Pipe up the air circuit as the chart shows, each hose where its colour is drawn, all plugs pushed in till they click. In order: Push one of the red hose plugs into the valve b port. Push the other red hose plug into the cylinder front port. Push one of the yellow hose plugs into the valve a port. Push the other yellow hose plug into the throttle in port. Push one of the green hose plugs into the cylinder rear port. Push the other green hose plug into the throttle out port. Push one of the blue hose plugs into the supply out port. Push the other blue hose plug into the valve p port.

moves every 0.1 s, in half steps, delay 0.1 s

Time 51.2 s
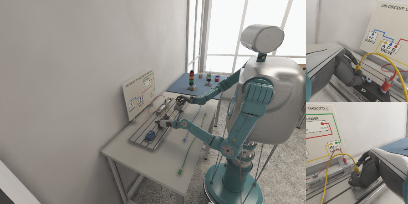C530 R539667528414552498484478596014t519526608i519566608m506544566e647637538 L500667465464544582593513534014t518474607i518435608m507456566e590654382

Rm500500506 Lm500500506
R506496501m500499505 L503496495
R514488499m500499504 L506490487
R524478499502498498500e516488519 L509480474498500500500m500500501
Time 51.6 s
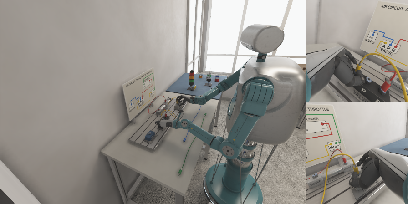C530 R540667528414552498484478596013t517527606i518567608m506544573e647637538 L500667464464544582593513534014t517473606i518433607m507457573e590654381

R532472498503496495500e519482527 L514472465494502499500
R533468494508492490500 L514468455485502499500
R534468487513488485500 L513468449477504496500
R532472486519484480500 L512472447469504496500
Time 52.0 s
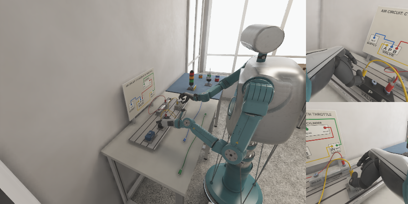C530 R547661527417556496479475594013t517527606i518567608m506543574e651634543 L503661456465551579594515532013t517473606i518433607m507457574e589652372

R530478484520480478500 L512476447465506497500
R531482482520480478500 L512480445462506495500
R533484479522480475500 L511482441462506495500
R535488479522480475500e506470523 L512488437462506495500
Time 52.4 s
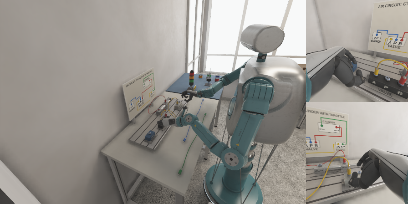C530 R554657523428569495461466586013t517527606i518567608m506543574e655629549 L506657444470571564595519524013t517473606i518433607m507457574e582646359

R537492479520480476500e505472524 L514492432462506495500
R539496478520480476500e506476519 L513494430462506495500e473448442
R540498476522480475500e505480513 L513496428462506495500
R540496476522480477500e502482512 L514496426462504495500
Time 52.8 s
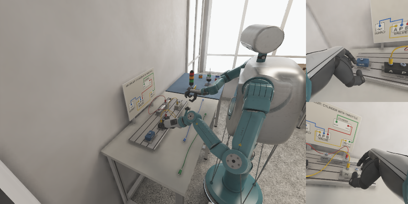C530 R563656519442581498443462573013t517527606i518567608m506543574e656623553 L509656428475587544597521514013t517473606i518433607m507457574e576636346

R542498474520482478500e500486510 L516498424462504495500
R540500474520482476500 L516498426464506495500
R536502475520480476500 L514498426464506495500
R532506476522480475500 L514500426462506495500
